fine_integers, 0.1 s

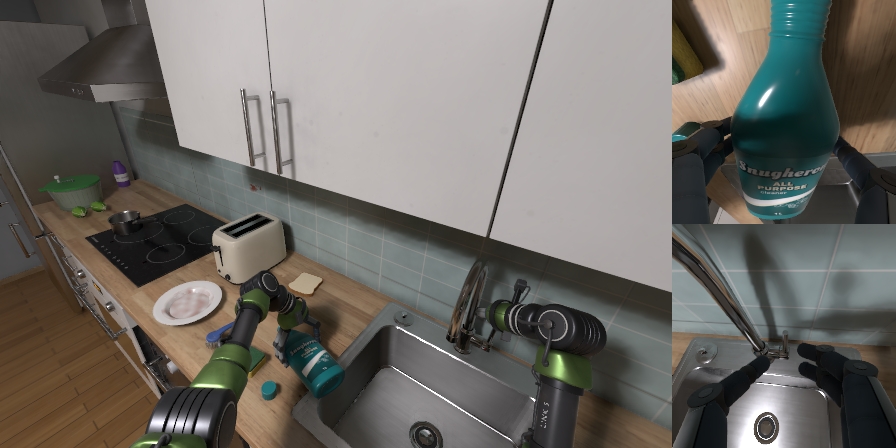R 613 -468 1117, 58 -40 -71, -57 -82 0, 30, tips 0 -24 146, 12 23 146, -12 23 146. L 732 14 946, -23 -14 -96, 53 -85 0, 94, tips 0 56 145, 12 -55 146, -12 -55 146. Camera 126 -12 1667, 88 -10 -47, -12 -99 0
61314,-46802,111731,25834,-8180,10740,2973,0,-2402,14573,1152,2281,14638,-1151,2281,14638,73226,1375,94618,29228,8379,-4050,9447,0,5637,14477,1151,-5507,14638,-1152,-5533,14603

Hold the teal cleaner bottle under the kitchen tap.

61323,-46793,111729,25836,-8179,10738,3025,0,-2427,14579,1152,2311,14646,-1151,2311,14646,73226,1381,94640,29226,8381,-4049,7906,0,4449,14577,1152,-4735,14692,-1151,-4641,14704
